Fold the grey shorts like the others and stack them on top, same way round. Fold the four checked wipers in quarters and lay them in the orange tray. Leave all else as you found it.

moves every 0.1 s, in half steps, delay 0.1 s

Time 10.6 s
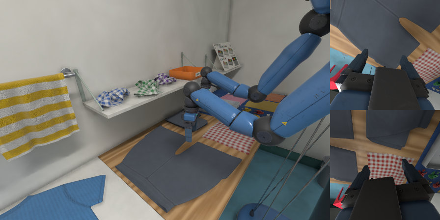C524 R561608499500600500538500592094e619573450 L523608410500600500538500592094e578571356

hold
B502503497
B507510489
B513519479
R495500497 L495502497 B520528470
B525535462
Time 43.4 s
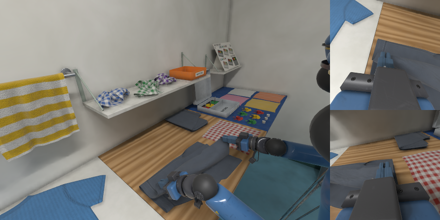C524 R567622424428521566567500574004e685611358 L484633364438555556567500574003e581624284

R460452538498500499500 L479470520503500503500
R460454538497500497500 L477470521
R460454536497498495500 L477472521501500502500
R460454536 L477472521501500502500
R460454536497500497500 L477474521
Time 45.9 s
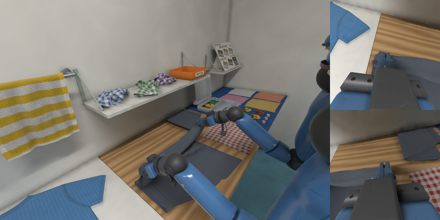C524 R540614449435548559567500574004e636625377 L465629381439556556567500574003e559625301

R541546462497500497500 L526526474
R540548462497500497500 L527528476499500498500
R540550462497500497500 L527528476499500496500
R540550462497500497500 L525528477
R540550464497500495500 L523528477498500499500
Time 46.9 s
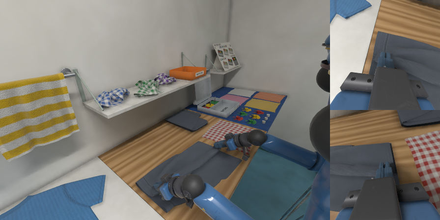C524 R562642429439557556567500574004e668620360 L479644368441560554567500574003e575625288

R515524486497500497500 L510514491499500498500
R508514492 L505508495
R505506497
L502502499
L502500499
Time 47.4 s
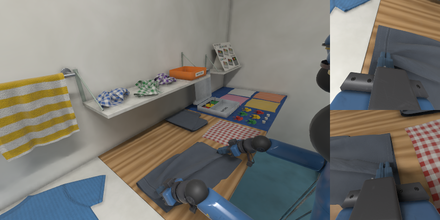C524 R566648426440559555567500574004e672618358 L481648366442561553567500574003e578624286

hold
hold
R499494502 L498496501
R495486503501500502500 L499492502
R491474506503500503500 L497484505501500502500
R489464511505500505500 L495478505
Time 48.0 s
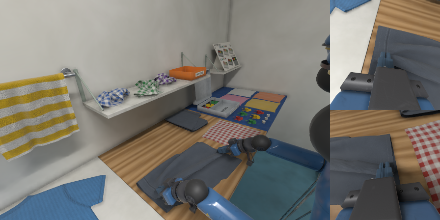C524 R565646426440558555567500574004e672618358 L481647366442561553567500574003e578624286

R485452514508500508500 L494470508503500503500
R480440518509500510500 L490464511
R477434523509500510500 L489462511503500503500
R475434523509500510500 L487460512505500505500
R473434524511500511500 L487460514505500505500
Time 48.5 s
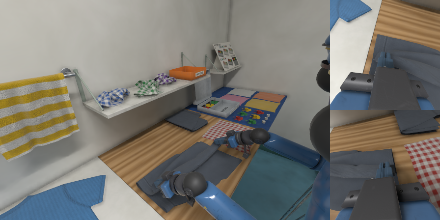C524 R560632431436550558567500574004e667620360 L479639369440559554567500574003e575625288

R473434524511500511500 L485462514503500505500
R472436526511500511500 L483462515503500503500
R470436527509500510500 L483462515503500503500
R470436527508500508500 L483462515503500503500
R472438528506500507500 L483464515503500503500
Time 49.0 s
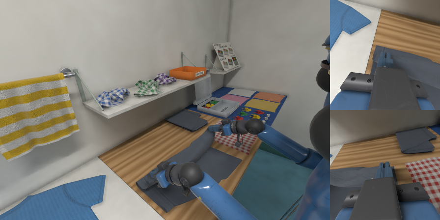C524 R552614438431537563567500574004e657623365 L475628373438554557567500574003e569625293

R474438526503500505500 L483464515503500503500
R473438524505500505500 L481464515503500503500
R472438526 L482464517503500503500
R470438527503500503500 L482464517
R469440529503500505500 L480466518502500501500
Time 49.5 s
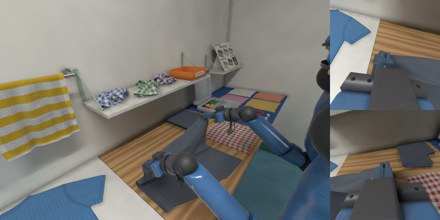C524 R544597445430531564567500574004e641625373 L470618377436551558567500574003e563625298

R467446532503500505500 L477468521503500503500
R464452535505500503500 L475472523503498503500
R459460538505500503500 L472478526503498503500
R454476544 L470486527501500502500
R450492547 L469496529
